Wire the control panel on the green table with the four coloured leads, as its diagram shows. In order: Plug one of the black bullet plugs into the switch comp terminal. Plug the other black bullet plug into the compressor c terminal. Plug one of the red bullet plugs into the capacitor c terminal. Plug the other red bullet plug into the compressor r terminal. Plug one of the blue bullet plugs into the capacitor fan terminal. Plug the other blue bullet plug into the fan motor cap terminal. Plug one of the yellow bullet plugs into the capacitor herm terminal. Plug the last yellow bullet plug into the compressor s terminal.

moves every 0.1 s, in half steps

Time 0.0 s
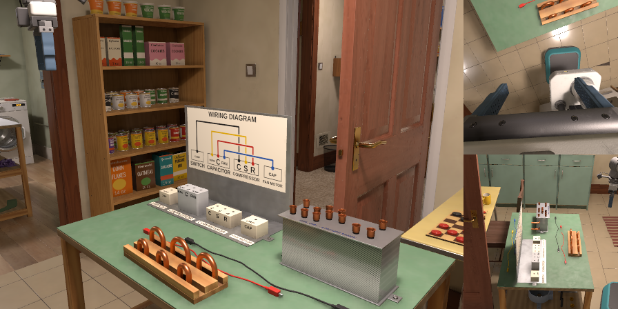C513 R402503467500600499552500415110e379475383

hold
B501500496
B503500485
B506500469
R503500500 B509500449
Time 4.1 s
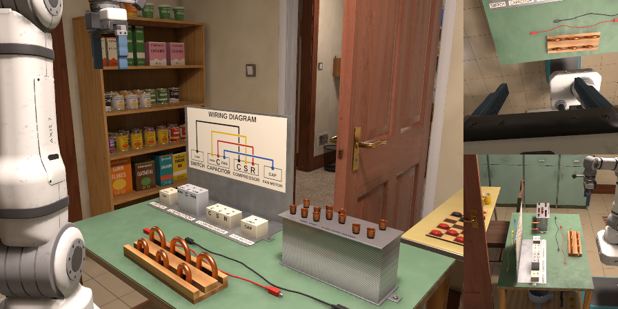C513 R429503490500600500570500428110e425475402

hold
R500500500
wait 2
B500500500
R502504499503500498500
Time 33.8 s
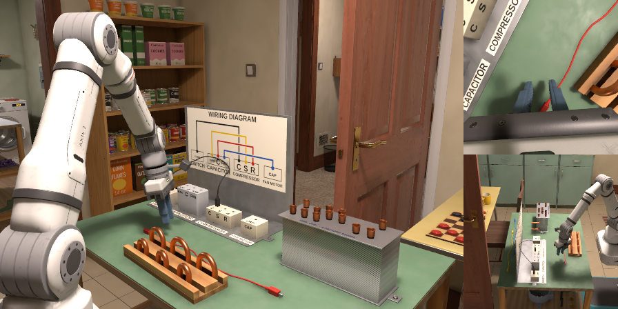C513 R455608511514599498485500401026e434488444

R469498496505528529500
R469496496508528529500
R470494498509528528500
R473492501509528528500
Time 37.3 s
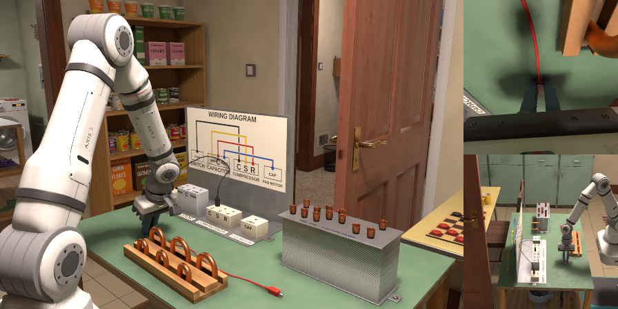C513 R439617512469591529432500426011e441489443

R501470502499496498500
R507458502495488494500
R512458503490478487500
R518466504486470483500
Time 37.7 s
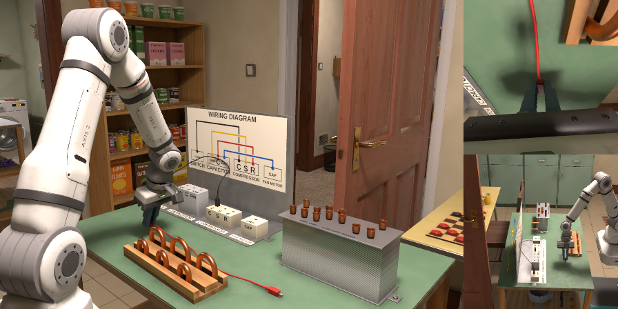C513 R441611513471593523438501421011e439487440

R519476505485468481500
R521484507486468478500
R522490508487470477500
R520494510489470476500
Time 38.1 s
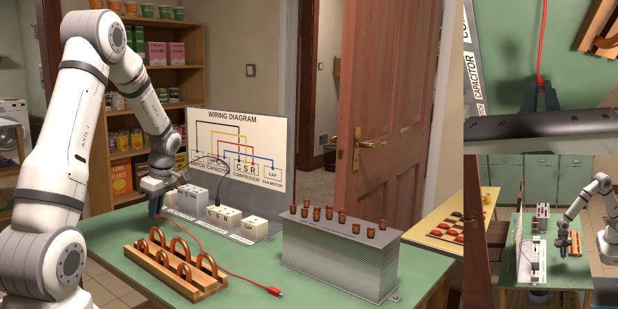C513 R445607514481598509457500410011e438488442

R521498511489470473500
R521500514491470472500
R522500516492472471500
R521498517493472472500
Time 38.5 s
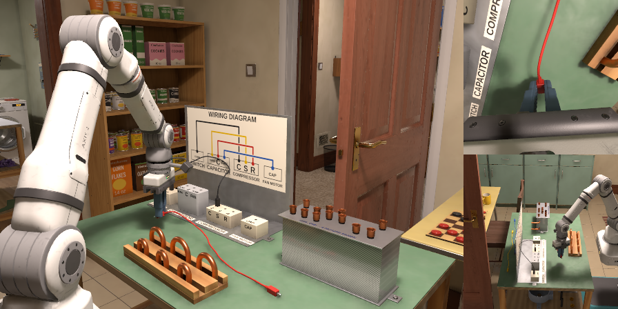C513 R449606517499600500477500403011e436490445

R523494520495472471500
R523488523497472470500
R523482526498474468500
R522478528498472468500
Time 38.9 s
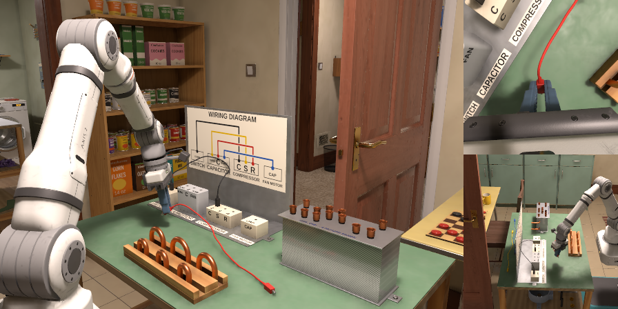C513 R454604521520598500496500400011e432491448

R523474530499472470500
R523470530502472470500
R520468532505472471500
R519466534505472471500
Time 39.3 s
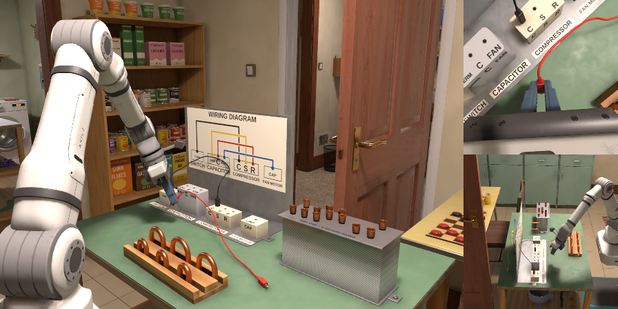C513 R458599528539592507516500401011e430491448

R520464535507472469500
R520464538508474471500
R520464538509472470500
R519466544511472471500
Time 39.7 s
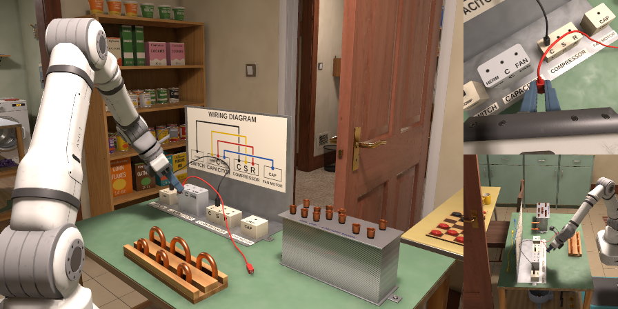C513 R462592535555581520534500406011e427490448

R517466548512472473500
R519470554513472475500
R520474558514470476500
R520480561514468476500
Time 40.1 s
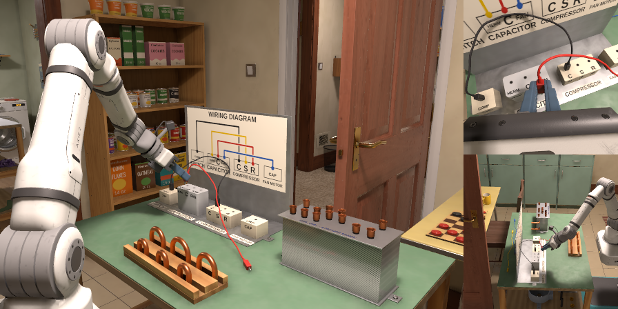C513 R466586546562568538552500415011e427491448

R518486559514468479500
R514498550512472483500
R510504535511476489500
R506508521507482492500
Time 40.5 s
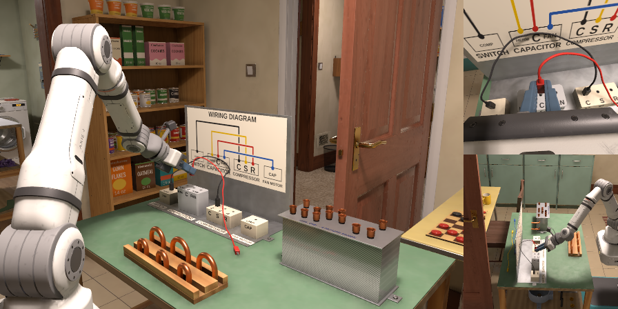C513 R469585556560557556568500427011e429493451

R502510509505488496500
R500508503502494499500
hold
hold
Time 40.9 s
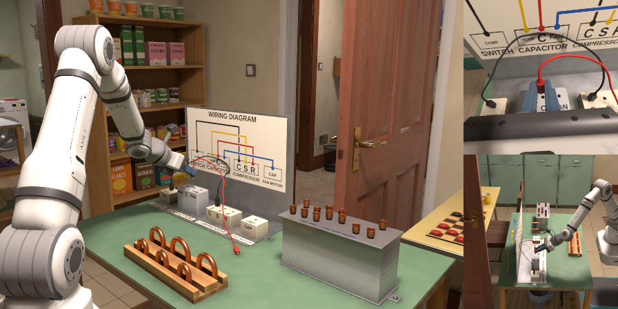C513 R469586557558555560572500431011e430493452

R504514499511500489500
R503530500520500480500
R498536501518500484500
R498528501
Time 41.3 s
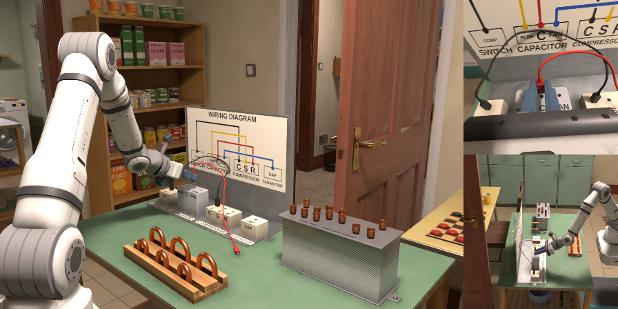C513 R469591558562543565572500431011e429497456

R502518499502500499500
R503518500
R501518502
R501520502
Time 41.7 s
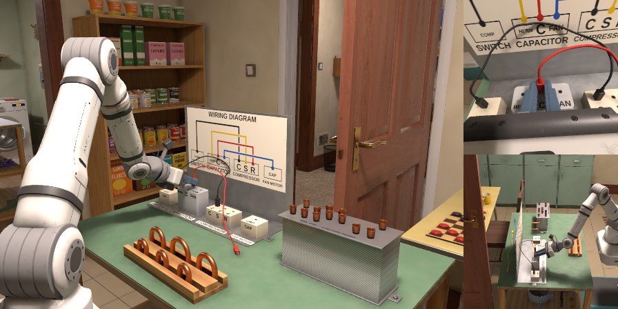C513 R470594558563542565572500431011e429499459

R503528500
R503532500
R503528500
R503524500
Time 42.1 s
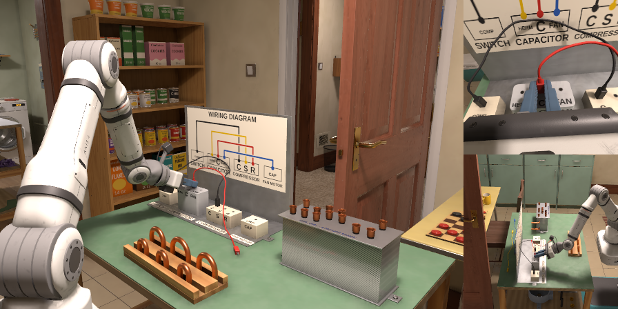C513 R470596558563540566572500431011e429500461

R502514499
R502504499
R500500497
R500496497
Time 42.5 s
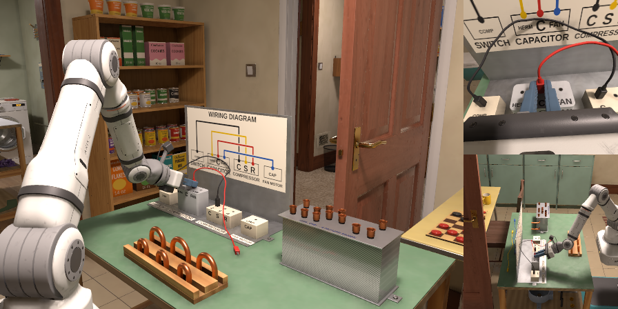C513 R470596558563542566572500431011e429500460

hold
hold
R500494497500500500515
hold
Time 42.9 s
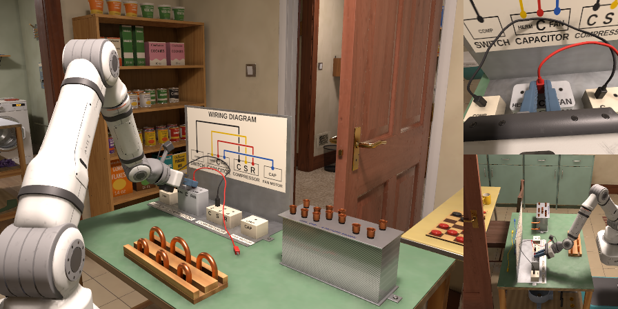C513 R470596558562543565572500431011e430499459

hold
R499500498
R497500500
R490492490
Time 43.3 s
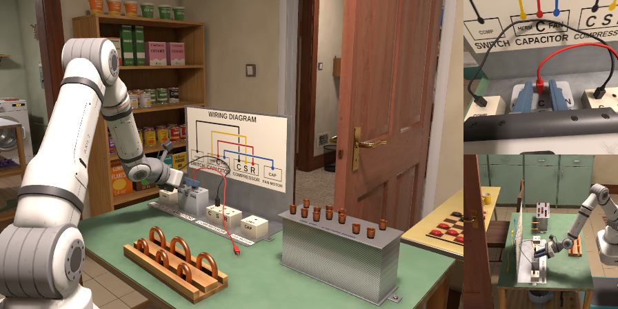C513 R470595557563543565572500431026e429499459

R480482480
R464470464495500504500
R456464453492502509500
R460470455482502516500
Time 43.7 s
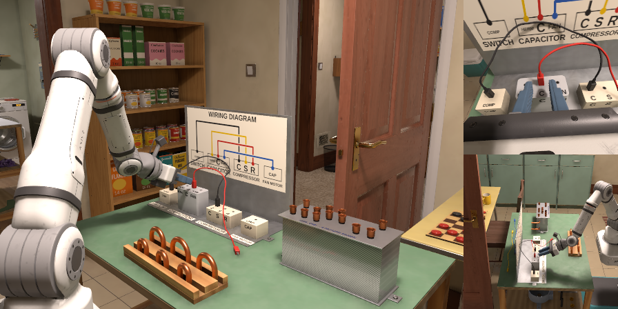C513 R463590551562546564572500431026e426493452

R472484461476502524500
R484496470471502528500
R491500469472500529500
R498506468471496528500
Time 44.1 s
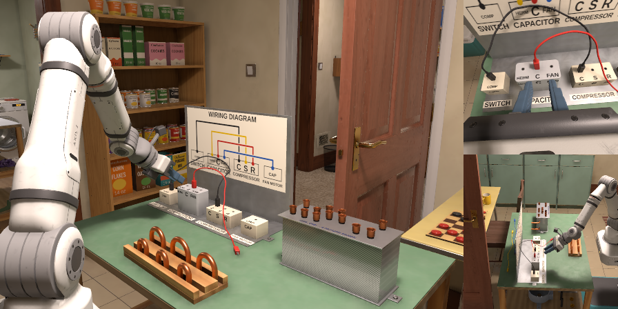C513 R459588544553567553571500430026e427488443

R507512464471494528500
R516518459471492528500
R524524453471490528500
R528524448471486525500
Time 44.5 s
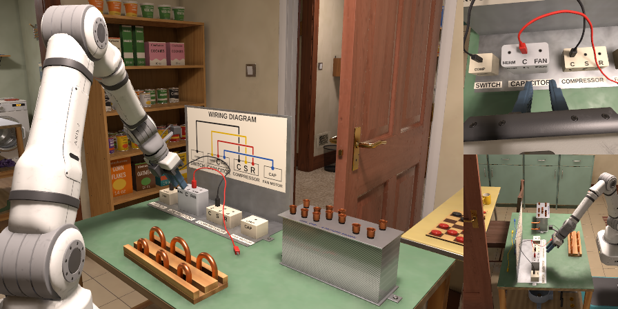C513 R462592536536584540575500434026e431486439

R528522448470484523500
R525520447470482523500
R526520449470480523500
R526518446470480521500
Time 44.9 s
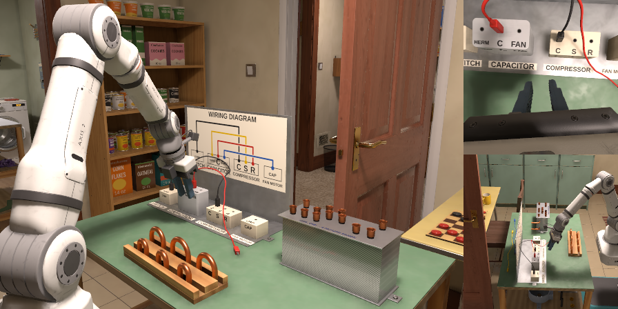C513 R468596525517595525582500443026e437486438

R528516448471478518500
R529514447470478516500
R534516446470476516500
R536514446470476513500
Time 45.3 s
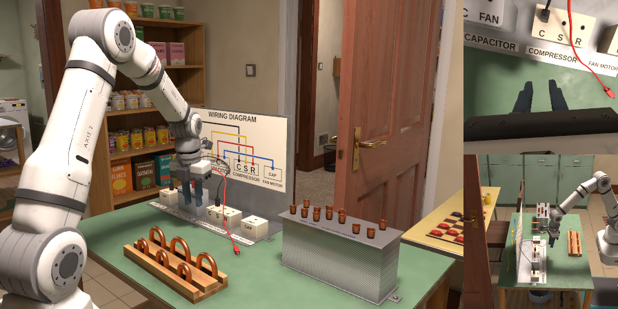C513 R474599515503600506590500456026e444488440

R538514448471474512500
R539510446470474511500
R542510444469474509500
R545508444469474506500
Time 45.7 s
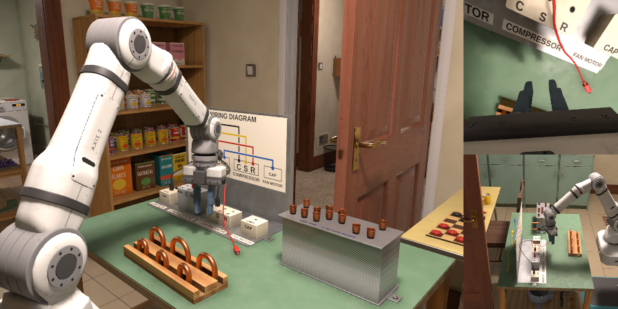C513 R482601504496599486596500473026e450491443

R548506445469474506500
R551504445471474505500
R554504445470474503500
R552502446468474502500
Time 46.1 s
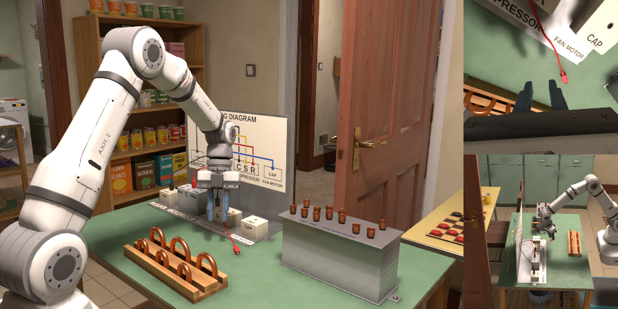C513 R492602493497594465600500491026e456495446

R550502451467474500500
R544502458469474499500
R536504464470474498500
R524508476475478497500
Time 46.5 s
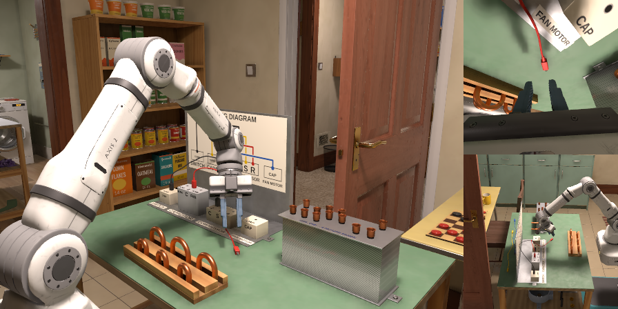C513 R501603484505584446600500509026e460500451

R516508485479482496500
R509508493485488497500
R505506496489492499500
R502504499494496499500
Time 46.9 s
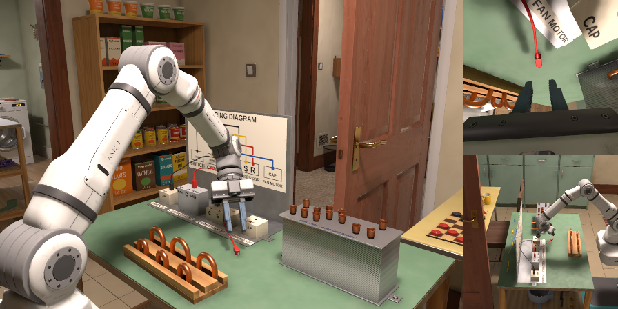C513 R504604482512577437598500519026e460503454

hold
hold
hold
hold
R499506498
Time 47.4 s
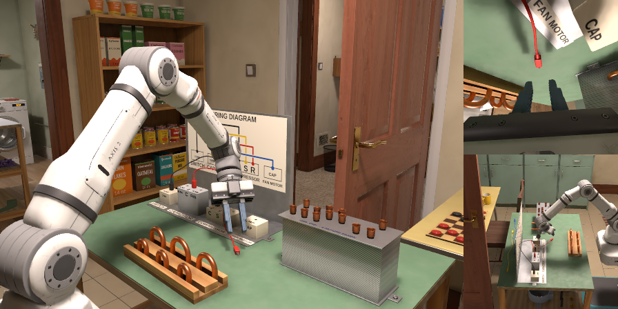C513 R504604482512577437598500519026e460504455

R499516498
R496534498
R497544500
R497546500
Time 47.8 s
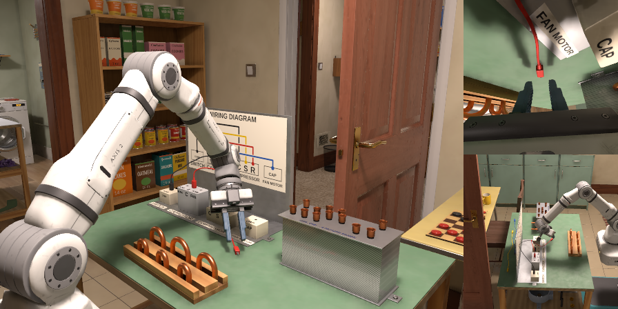C513 R503611482512576437598500519026e461506457

R500540500
R500528500
R500518500
R500508500
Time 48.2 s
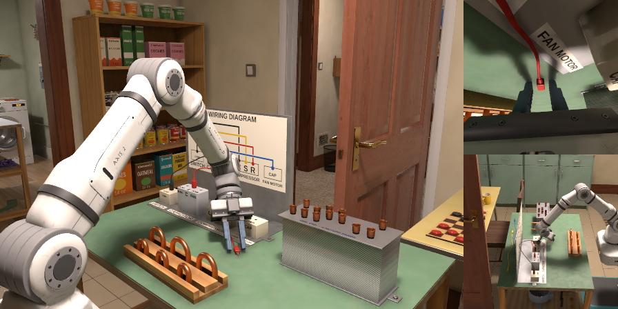C513 R503617482512576437598500519026e463509459

hold
hold
R500500500500500500474
hold
hold
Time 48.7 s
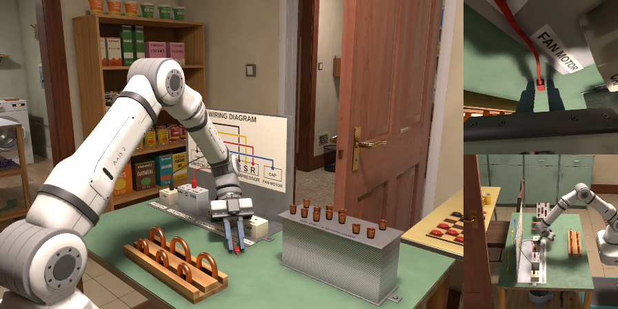C513 R503617482512576437598500519015e463509459

hold
hold
hold
R500492500
R498476501503502500500
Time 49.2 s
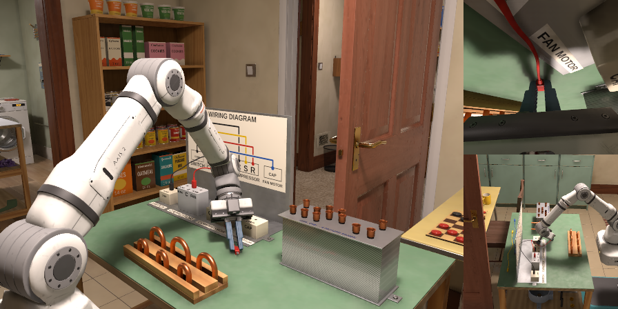C513 R503616482512576437598500519011e463509459

R496460508508508501500
R490452520520514502500
R487452533527520502500
R485454540531524504500
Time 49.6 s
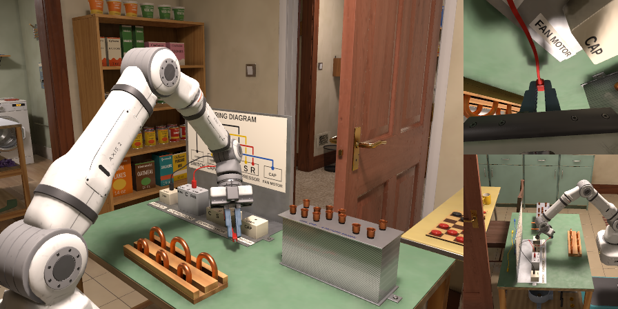C513 R501608486506583445599500511011e461503454

R486456541532526503500
R489458544533528500500
R489456547533528497500
R490454549533526497500
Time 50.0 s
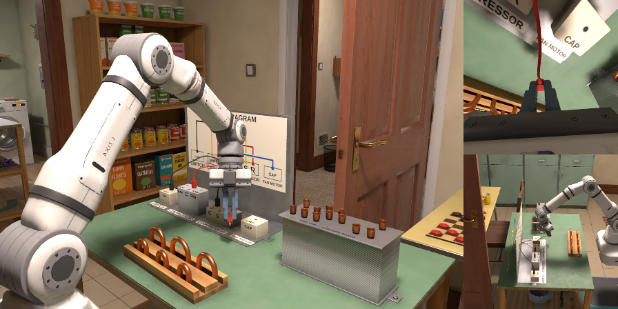C513 R499599495498594465600499492011e458497447

R491450547533526497500
R496448547533526494500
R497448548532526493500
R498446550531526491500
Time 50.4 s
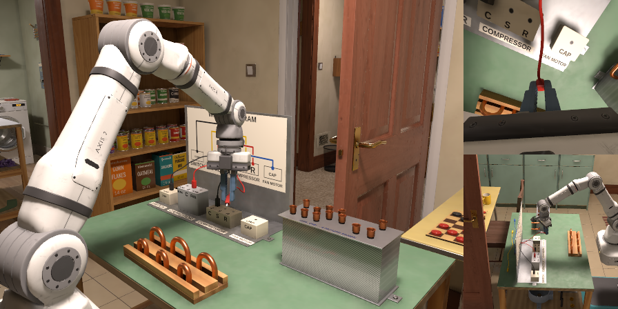C513 R498589504497599487597500474011e455491440

R498446550533526490500
R501446550531524488500
R504446548530524487500
R505444549532524485500
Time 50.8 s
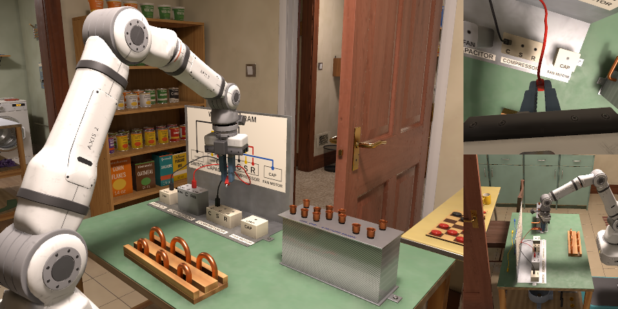C513 R498579514504600509590500457011e450487435

R506440546530524484500
R507434545531524481500
R513432546530522479500
R515430544530522479500
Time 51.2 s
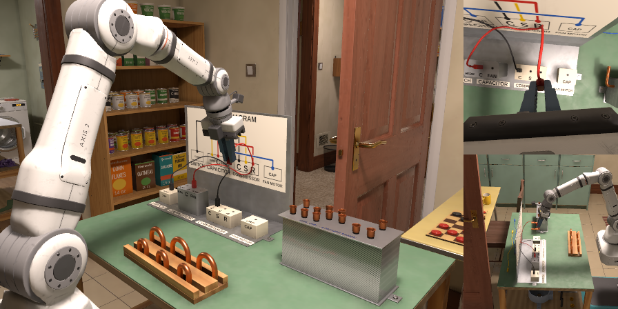C513 R499566524520594528582500443011e445484430

R518430542528520478500
R519432541530520477500
R517448535529518475500
R515472529527518473500
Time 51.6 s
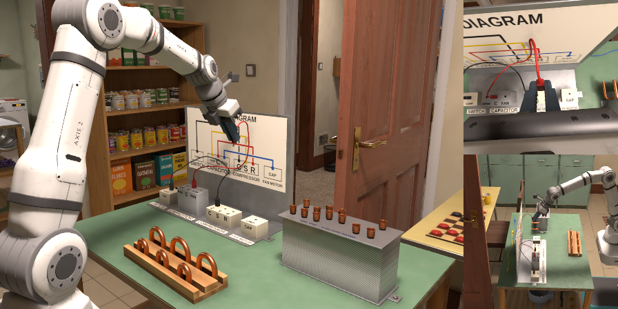C513 R503553532538583541573500432011e441482427

R508506519525516473500
R502546509521512478500
R496576498518508484500
R493598488510504490500
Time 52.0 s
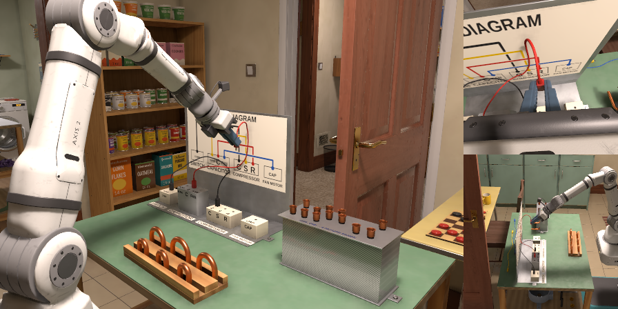C513 R504560534554569549567500426011e439482427

R490608480505500493500
R487614474503496498500
R488614471500494500500
R492600473500494500500
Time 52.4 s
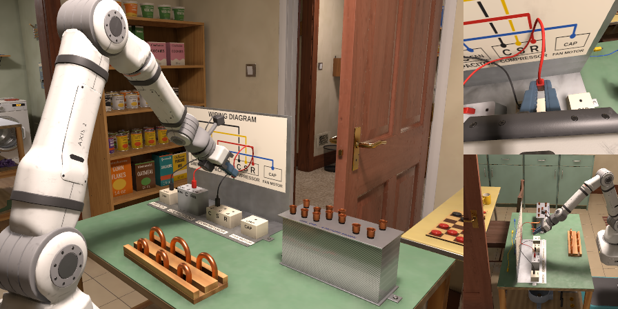C513 R502582529555566551568500427011e442484433

R497582477500494500500
R499558486502494499500
R498538491503494498500
R499520498
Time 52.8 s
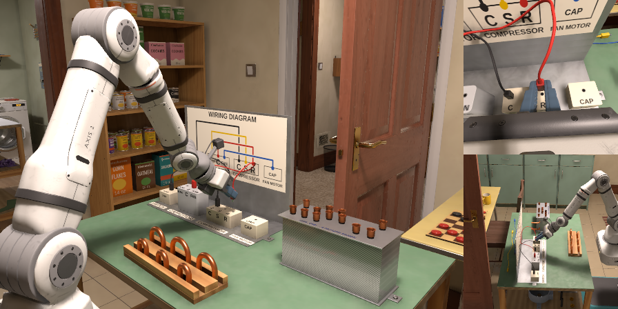C513 R501595526553565554571500430011e445487438

hold
R500498500500498500500
hold
hold
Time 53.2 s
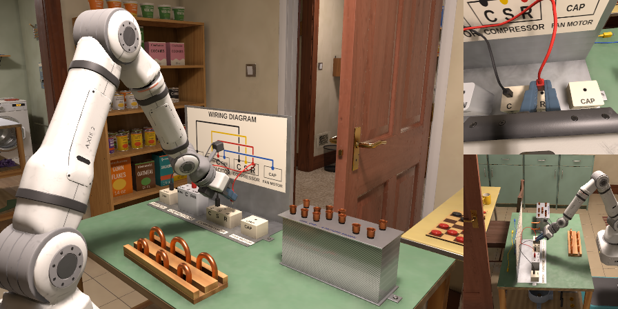C513 R501596526553564555572500431011e445488438

hold
R501512502
R502524503
R501530502
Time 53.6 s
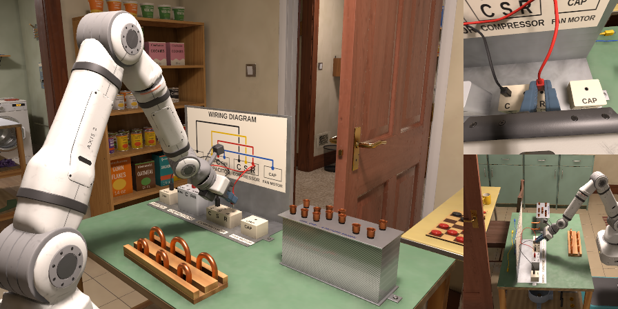C513 R501599526553564555572500431011e446489440

R500522500
R500516500
R501516502
R502518503
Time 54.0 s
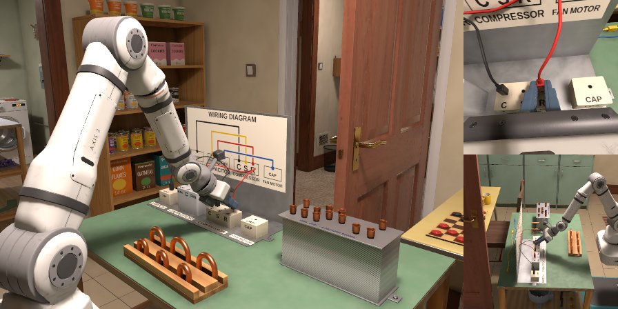C513 R501603527553564556572500431011e447491443

R501520502
R501530502
R501540502
hold
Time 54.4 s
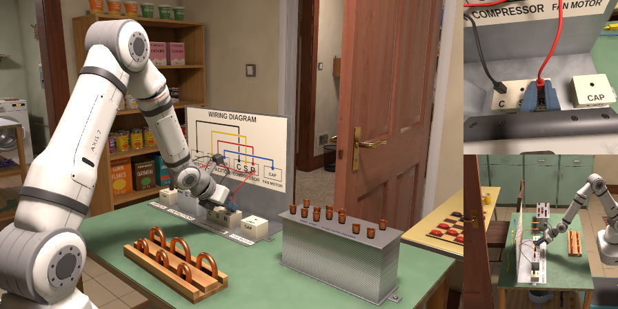C513 R501605527554562557572500431012e448492445

hold
R501514502
R501504502
R500498500
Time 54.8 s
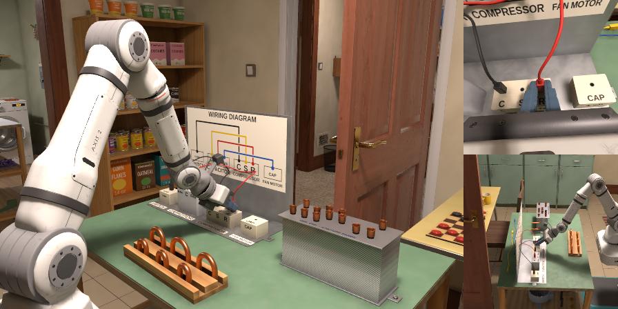C513 R501605527553564556572500431011e448492445

R500494500
hold
hold
R500494500500500500518
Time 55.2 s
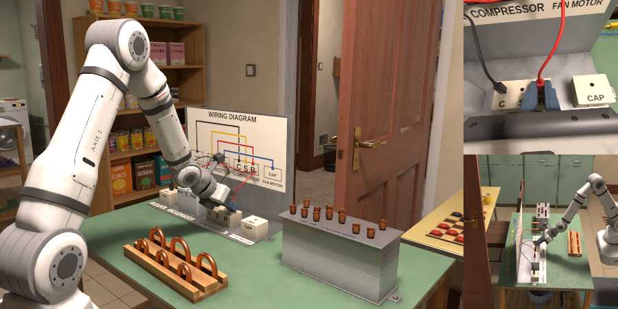C513 R501605527553565555572500431011e448492444

hold
hold
hold
hold
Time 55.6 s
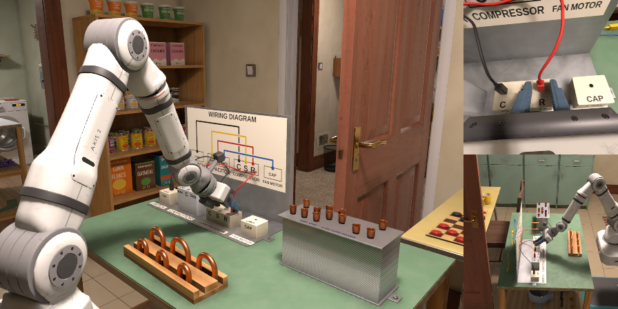C513 R501604527553565555572500431029e448491444

hold
R498500497
R490492490
R481480479
R468460466495500504500
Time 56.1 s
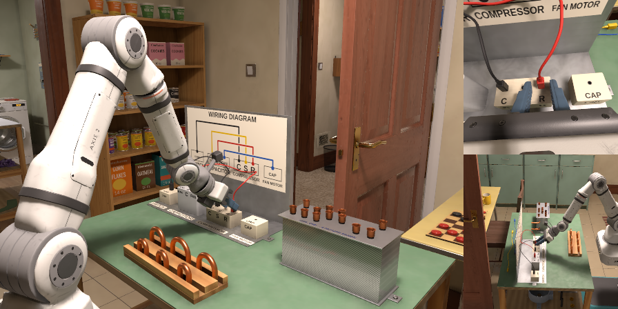C513 R500602525553565555572500431029e446490442

R465450459492500509500
R475454469489500511500
R489468483489500511500
R499476496489498509500
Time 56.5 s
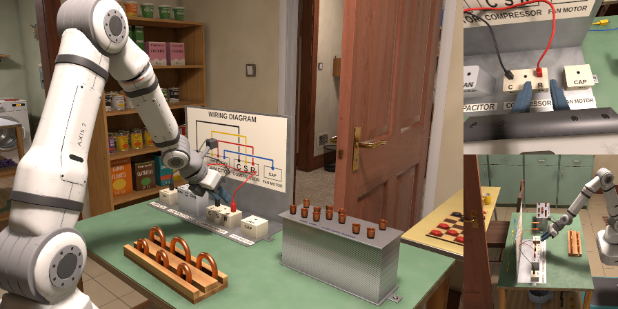C513 R495594518548571550572500431029e441483431

R499478496490498510500
R501476494490498510500
R502476496490498510500
R503474495489498509500
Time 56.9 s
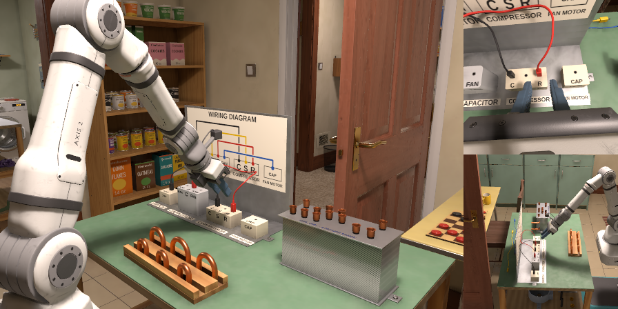C513 R495589518543578546573500432029e441482427

R503474495487496510500
R503474495489496511500
R503476495487496513500
R507470492483494514500
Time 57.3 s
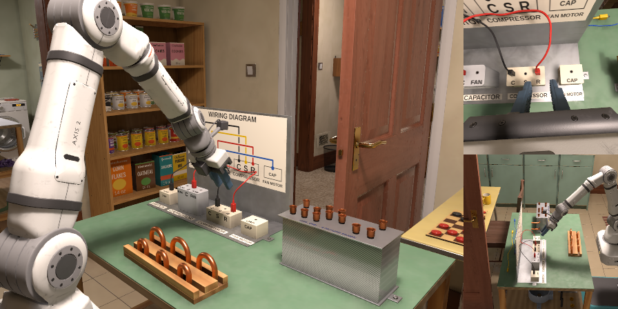C513 R496584516536584540575500434029e441481425

R511458489476492519500
R520450487473488524500
R526448485471486525500
R538456483470480523500
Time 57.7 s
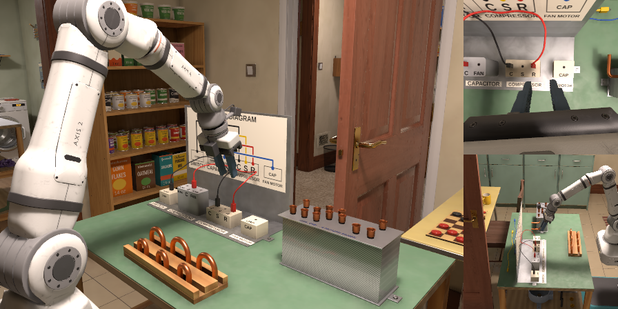C513 R499575514520594526580500439029e444482426

R552464479472476519500
R567478475474472515500
R581492470479468512500
R591504470483464508500
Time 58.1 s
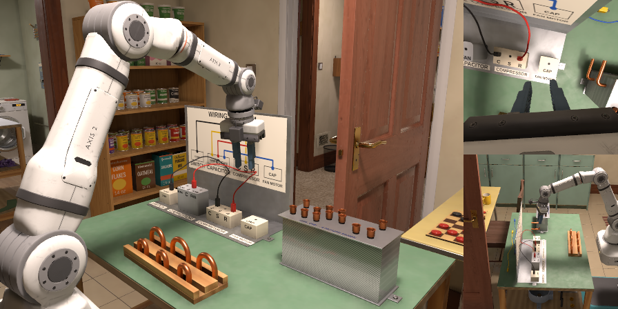C513 R512569510505599511590500456029e454487432

R596512470487462505500
R599516473487460503500
R597518475486460501500
R594516477486462501500
